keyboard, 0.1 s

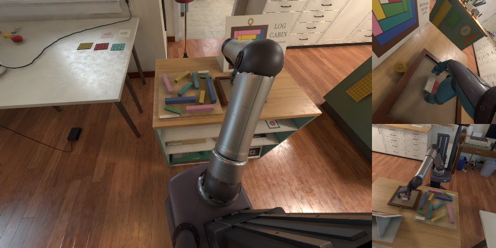R 310 517 647, 0 100 0, 99 0 11, 65, tips 15 7 125, 24 87 126, 6 87 125, -10 40 65, -22 40 58. Base. Camera 559, 0 83 55, 100 0 0

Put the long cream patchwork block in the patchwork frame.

> a5 r11 w3 z15 ring 0 0 1
